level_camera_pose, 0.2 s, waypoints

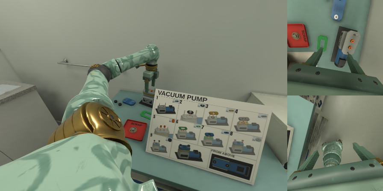R 399 332 -91, 0 100 0, 39 0 -92, 110. L 41 333 602, -1 100 4, 50 -3 87, 78. Base. Head 67 33. Camera 1354, 0 55 84, 100 0 0
R600583227500600500539500408110 L510583400499600504550497587078 B500500500 E500500

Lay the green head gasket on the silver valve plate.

L509592390499600502550499587078
